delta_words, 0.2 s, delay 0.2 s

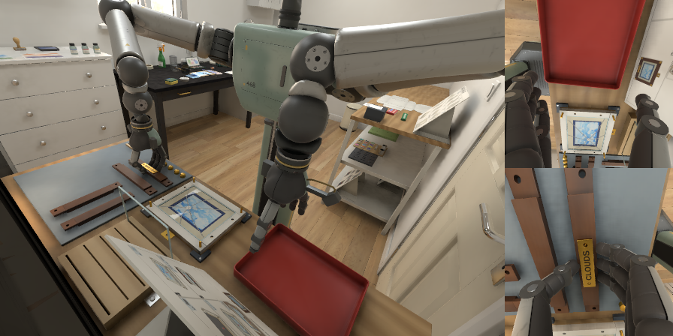R -306 471 651, -1 100 1, 60 -1 80, 22, tips 0 -22 144, 23 17 147, 0 17 147, -23 18 146. L 89 356 334, -1 100 0, -60 0 -80, 126, tips 0 76 145, 23 -74 146, 0 -74 147, -23 -70 150. Base. Camera 498, 6 56 83, 99 -11 0

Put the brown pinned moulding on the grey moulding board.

R down 1 tipaway 0 close 15t500504499i500497499m500497499r500498499 L left 11 up 1 away 7 tipaway 1 tipright 1 close 1t500495500i500506501m500505500r500501497 B500500500
